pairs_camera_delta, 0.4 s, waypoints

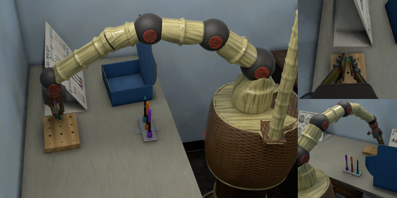R -390 55 1759, -9 47 88, 97 -14 18, 12. Base. Camera 1193, 0 -79 -61

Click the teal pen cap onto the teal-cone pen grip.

position x=+47 y=-72 z=-49 rotation rx=-3.8 ry=-13.6 rz=-18.6 grip=-12
